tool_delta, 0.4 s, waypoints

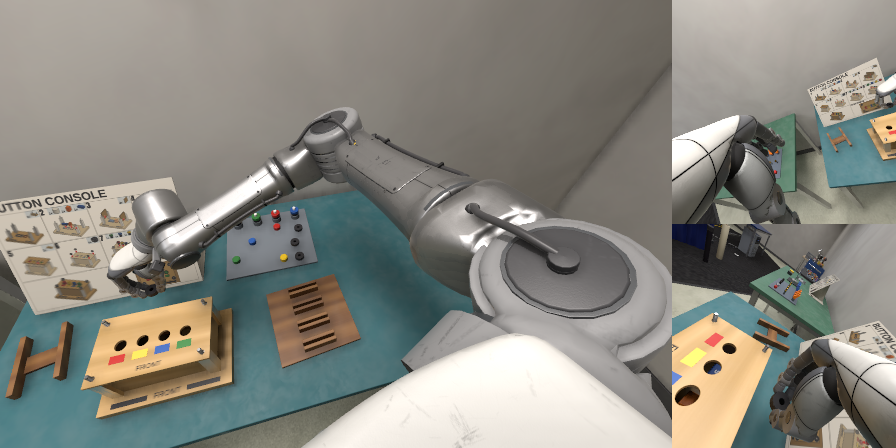R -418 569 327, 0 100 -1, -99 0 -15, 19, tips 15 30 134, 25 65 135, 6 65 135, -11 46 60. L -608 136 -159, 0 100 0, 62 0 -79, 104, tips 9 10 133, 25 -112 135, 7 -113 135, -11 -113 131. Base. Head -38 47. Camera 1516, 0 73 68, 100 0 0

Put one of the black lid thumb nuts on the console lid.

R553575485499499517485t500520494i498489496m500490496r500500500 L499500500 B500500500 E501500
